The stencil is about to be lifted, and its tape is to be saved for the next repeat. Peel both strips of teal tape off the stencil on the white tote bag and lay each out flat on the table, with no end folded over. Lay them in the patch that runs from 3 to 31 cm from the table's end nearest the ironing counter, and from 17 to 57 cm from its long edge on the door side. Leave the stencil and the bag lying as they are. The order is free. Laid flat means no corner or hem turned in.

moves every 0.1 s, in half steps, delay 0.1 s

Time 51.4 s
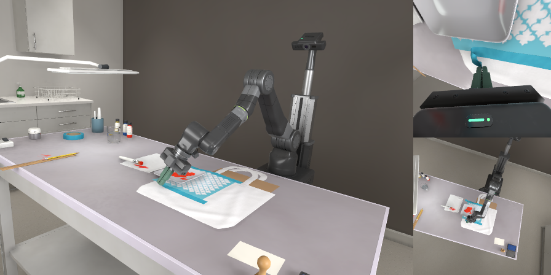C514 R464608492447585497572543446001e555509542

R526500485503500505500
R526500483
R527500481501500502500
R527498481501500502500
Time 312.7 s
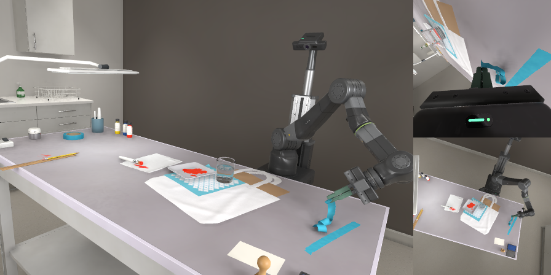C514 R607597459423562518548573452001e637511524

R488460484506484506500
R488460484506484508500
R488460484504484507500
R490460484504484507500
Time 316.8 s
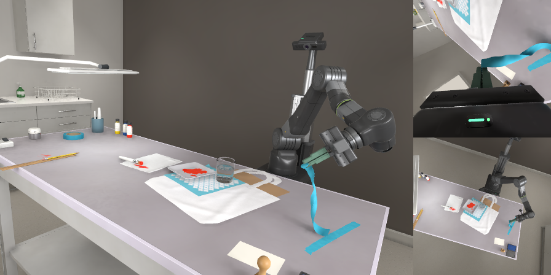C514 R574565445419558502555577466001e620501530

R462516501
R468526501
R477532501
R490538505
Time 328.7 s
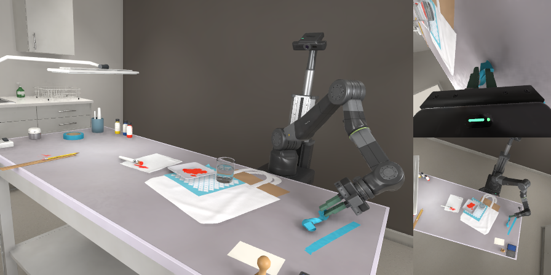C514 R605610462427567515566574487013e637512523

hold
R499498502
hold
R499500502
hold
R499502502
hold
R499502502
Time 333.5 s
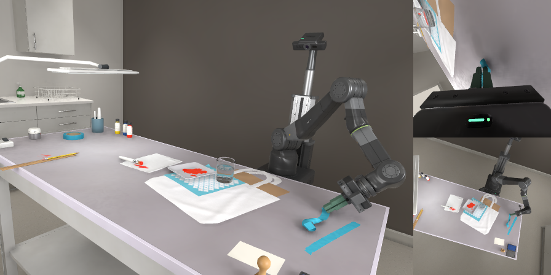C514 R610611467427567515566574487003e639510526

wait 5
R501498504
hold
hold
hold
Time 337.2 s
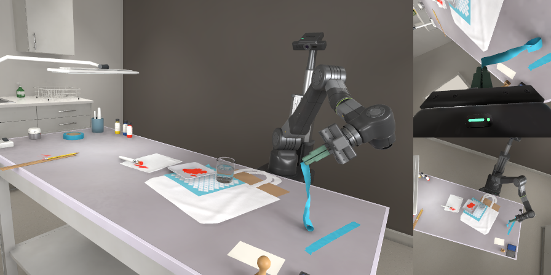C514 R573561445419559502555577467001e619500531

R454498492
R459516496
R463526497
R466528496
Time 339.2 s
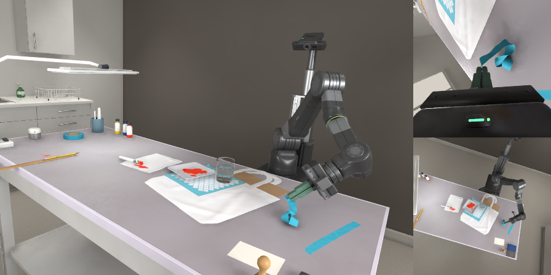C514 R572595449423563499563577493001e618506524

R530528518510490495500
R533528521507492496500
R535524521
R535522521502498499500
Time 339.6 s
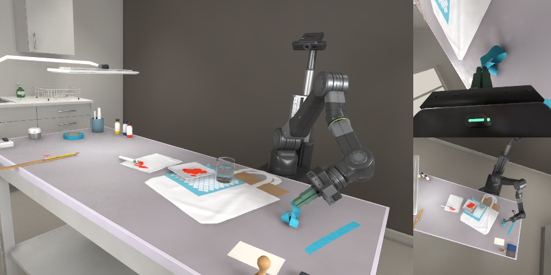C514 R579601452424565499565576501001e622506525

R535518521
R535518521
R534514519
R532512518
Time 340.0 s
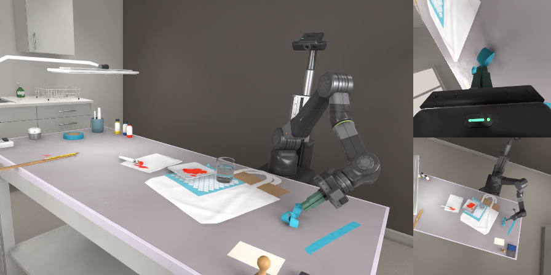C514 R587605456425566499566575502001e626507525

R530508518
R528508517
R529506515
R526506516
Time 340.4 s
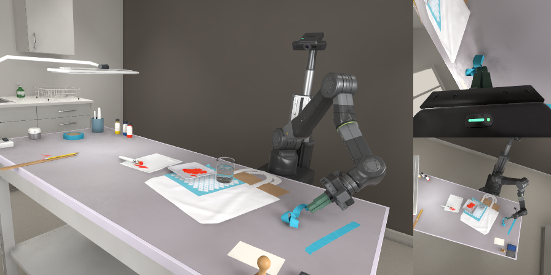C514 R593607459425566499566575502001e630507526

R526506516
R523504513
R514502508
hold
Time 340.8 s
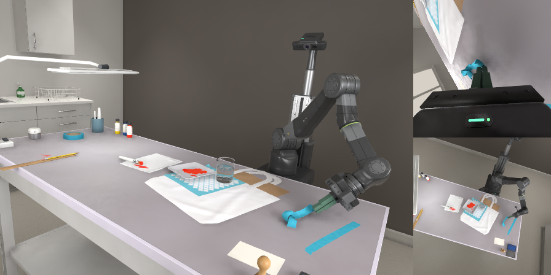C514 R598609461425566499566575502001e633507527

hold
hold
hold
hold
R495498509
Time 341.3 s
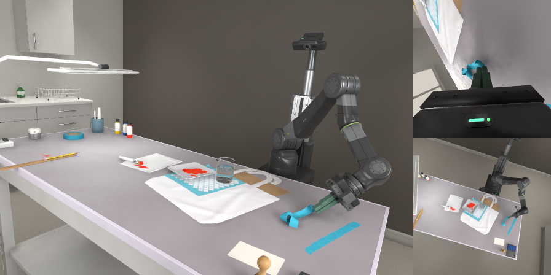C514 R598609461425566499566575502001e633507527

R491498516
R489500522
R489500522
R490500520
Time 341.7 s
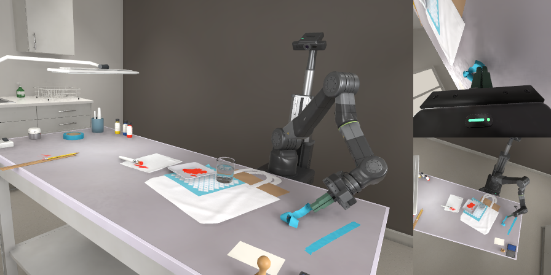C514 R596609464425566499566575502001e632506528

R490502518
R490502518499500502500
R491502516
R495500511
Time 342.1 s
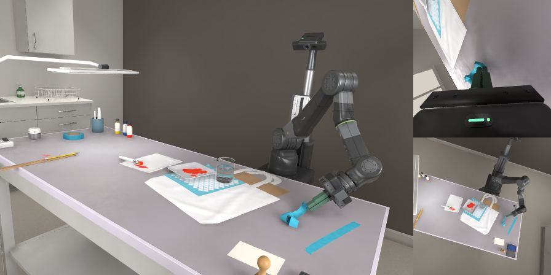C514 R594610468424565499565576501001e631504529

hold
hold
R499498502500500500514
R499496502
hold
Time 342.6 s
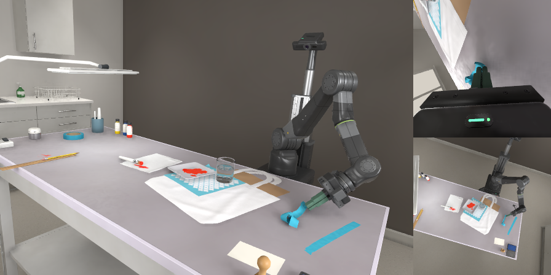C514 R594610468424565499565576501001e631504529

hold
hold
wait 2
R506496502
R514496502
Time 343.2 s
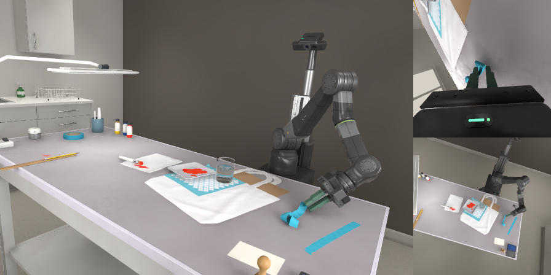C514 R594609468424565499565576501015e631504530

R516496501
R514496502
R508496502
hold
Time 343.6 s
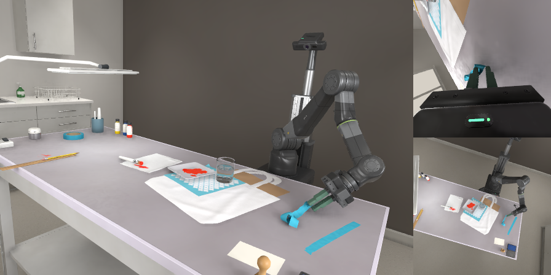C514 R597609468424565499565576502016e633504530

hold
hold
R510490503
R518480501
R523472501
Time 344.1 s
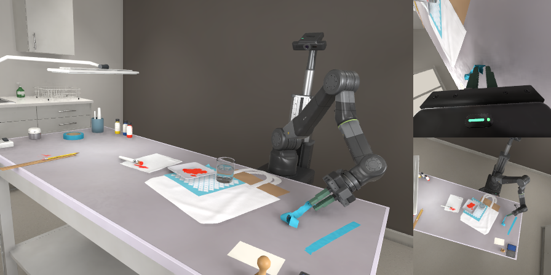C514 R599607468424565499565576502015e634503531

R518468501
R513454504501498498500
R507444504501496496500
R494460498503490489500
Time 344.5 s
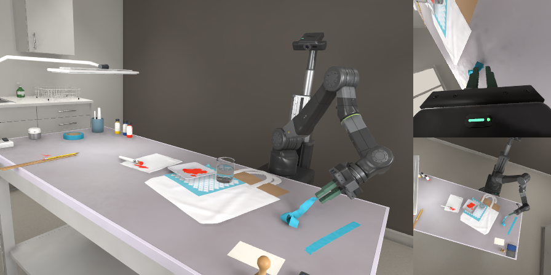C514 R603598468425566498566575503015e634499536

R483484493508484480500
R476500489512480474500
R476504489510478474500
R476506489510478474500
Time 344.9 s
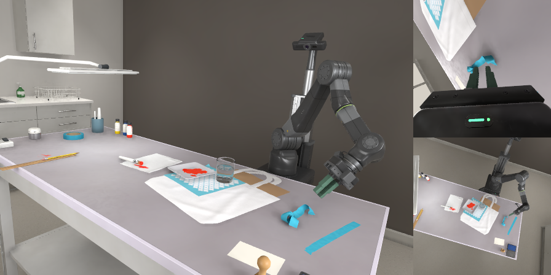C514 R599596466436577494575564515015e629495540

R478504491510478474500
R478506491512478474500
R477506493512478474500
R478504491510478474500
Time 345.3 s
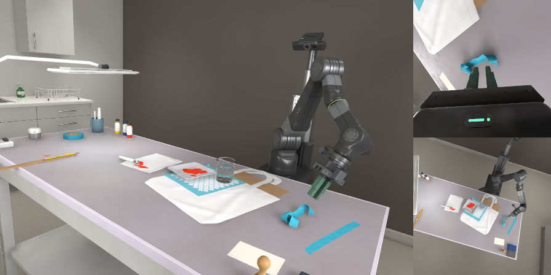C514 R594598463456589491582544535015e620492542

R478502491509480476500
R478504491511480476500
R479504494512478474500
R479502494510478474500
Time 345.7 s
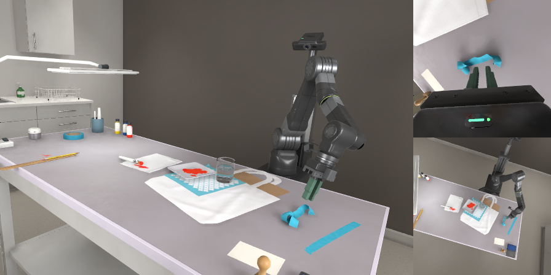C514 R589600461475596493582525551015e614492541

R477502493510478474500
R479502494510478474500
R481502494509480476500
R484500497508484481500
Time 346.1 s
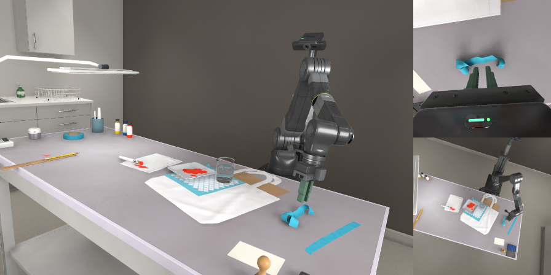C514 R585600459494600498576506565015e607494538

R488498498506488487500
R494498500502494492500
hold
hold
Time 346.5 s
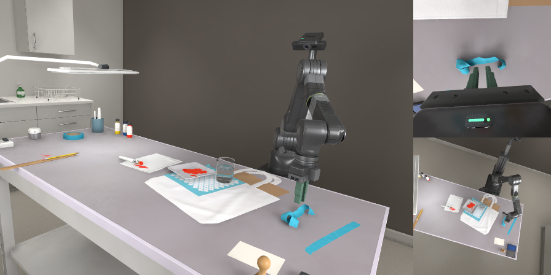C514 R583600459501600500573499569015e604495536

hold
R501498502500500500484
hold
hold
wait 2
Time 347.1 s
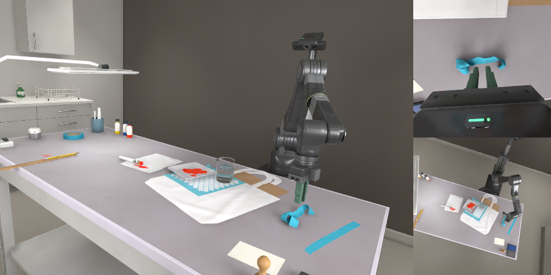C514 R583600459501600500573499569000e604495536

hold
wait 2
R486516498499492502500
R477536493499484502500
R477544493499484502500
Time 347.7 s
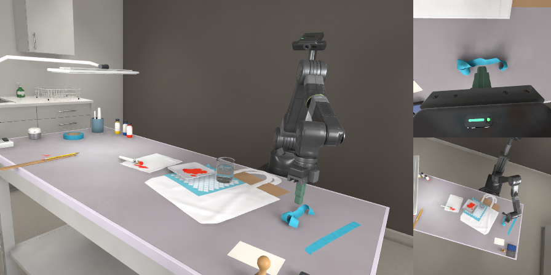C514 R581604458500600500568500573000e603497534

R485542495499488502500
R492536500500492500500
R495530503
R498516501
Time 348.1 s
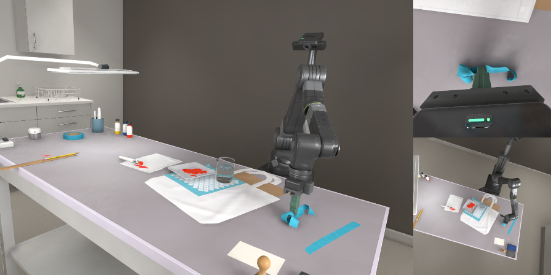C514 R578613457500600501564500577000e602501529

hold
hold
hold
hold
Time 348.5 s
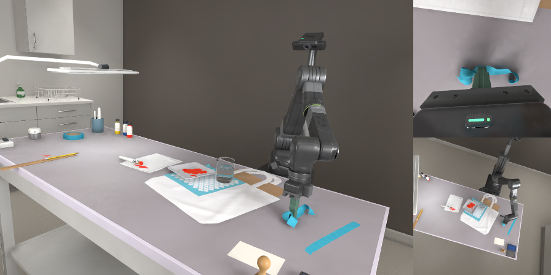C514 R578613457500600500564500577000e602502529

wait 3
R502498507
R505500512
R509500513
R510498514
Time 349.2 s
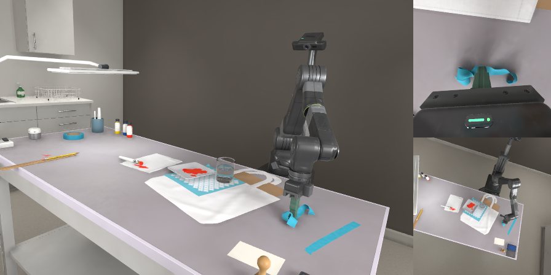C514 R580614458500600500564500577000e603501530

R510498516
R508498515
R507498512
hold
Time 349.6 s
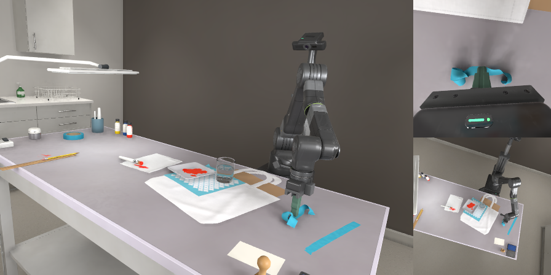C514 R581613460500600500564500577000e604499531

R503500505
hold
hold
hold
hold
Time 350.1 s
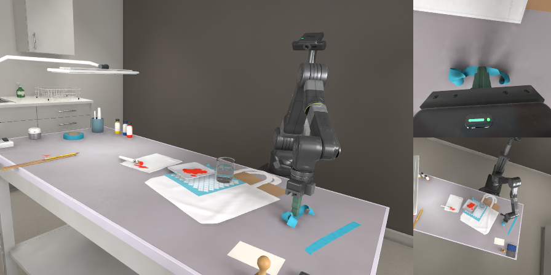C514 R582614461500600500564500577000e604499531

hold
R501500504
R505500510
R510500514
R512500514
R512500514
